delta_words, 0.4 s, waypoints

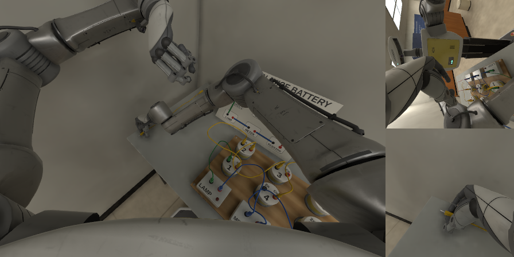R -265 615 411, -22 95 -22, -72 0 70, 5, tips 17 36 122, 19 67 124, 6 47 80, -11 43 71. L -2 197 302, 72 67 -17, 23 0 97, 10, tips 17 -32 122, 18 -70 124, 7 -47 80, -11 -43 71. Base. Camera 619, 0 81 59, 100 0 0

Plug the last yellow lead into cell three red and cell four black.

R down 4 near 1 tipaway 0 close 4t501504500i500497500m500500500r500500500 L right 0 tipaway 0t500501500i499500500m500500500r500500500 B500500500
